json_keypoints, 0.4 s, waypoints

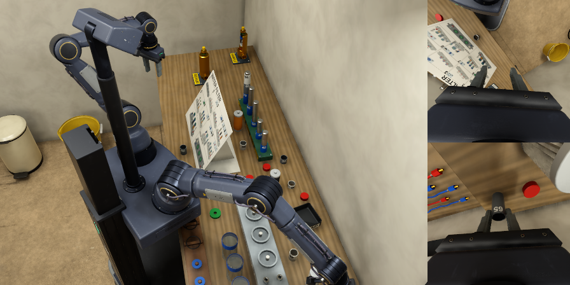R 349 -785 60, 31 -27 -91, 65 76 0, 31. L 260 294 395, 0 0 -100, -36 93 0, 52. Base. Camera -314 -979 1416, 39 56 -73, 81 -58 -2
{"right": {"points": [311.3, -752.5, 169.4, 332.1, -804.2, 60.1, 365.3, -765.1, 60.0]}, "left": {"points": [259.7, 294.4, 515.5, 247.1, 327.7, 395.4, 273.0, 260.9, 395.6]}, "base": [0.0, 0.0, 0.000]}

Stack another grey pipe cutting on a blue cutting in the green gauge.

{"right": {"points": [314.4, -745.2, 195.6, 345.6, -784.6, 86.2, 358.4, -769.2, 86.2]}, "left": {"points": [259.6, 294.5, 515.5, 247.1, 327.6, 395.4, 273.0, 260.8, 395.6]}}
